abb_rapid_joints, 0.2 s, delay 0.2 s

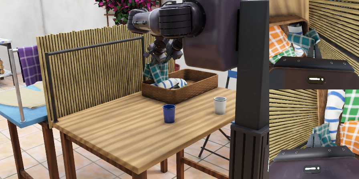R joints 98 65 -117 99 -33 -24 26, 636 -347 199, 69 -4 -72, -72 0 -69, 3. L joints 87 -17 -107 52 -40 -24 57, 636 -241 207, 66 -33 -68, 72 0 69, 3. Torso joints 796. Camera -588 998 583, 72 -63 -29, -67 -74 -5
T_ROB_R: MoveAbsJ [98.5,64.9,-117.2,98.8,-32.6,-23.8,25.7], vmax, fine, tool0;
T_ROB_R: g_MoveTo 3.0;
T_ROB_L: MoveAbsJ [87.4,-16.9,-106.7,51.9,-40.1,-24.3,56.9], vmax, fine, tool0;
T_ROB_L: g_MoveTo 3.1;
Set_torso [795.6];

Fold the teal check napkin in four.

T_ROB_R: MoveAbsJ [97.9,63.1,-119.8,99.7,-29.6,-25.9,27.4], vmax, fine, tool0;
T_ROB_R: g_MoveTo 0.0;
T_ROB_L: MoveAbsJ [87.4,-13.8,-109.5,56.9,-38.1,-25.4,59.0], vmax, fine, tool0;
T_ROB_L: g_MoveTo 4.7;
